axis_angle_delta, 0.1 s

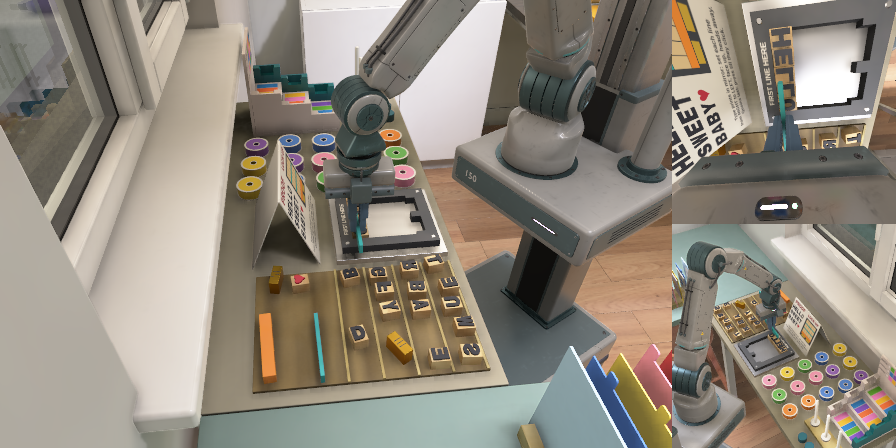R 509 -5 62, 1 0 -100, -89 46 -1, 5. Base. Camera 883 545 633, -39 -65 -65, -85 53 -2

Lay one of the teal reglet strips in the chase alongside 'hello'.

position: -4.0 -2.4 -0.1; rotation: 0.26 0.64 0.72 0.7; gripper: 0.0
base: 0.0 0.0 0.0
